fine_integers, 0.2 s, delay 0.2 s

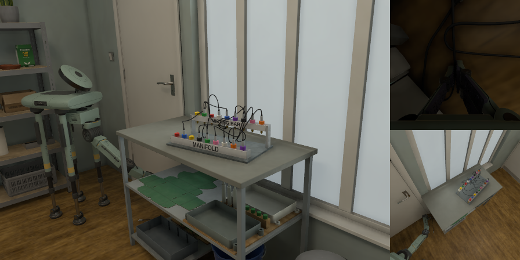R 750 167 18, 5 -4 -100, -86 -51 -2, 3. Base. Camera 1815 -1765 1313, -38 88 -27, 92 39 -4
75013,16652,1793,27130,-15523,1021,324,0,0,0

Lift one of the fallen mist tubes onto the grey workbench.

73109,16166,8445,27272,-15794,1581,22,6,-2,0
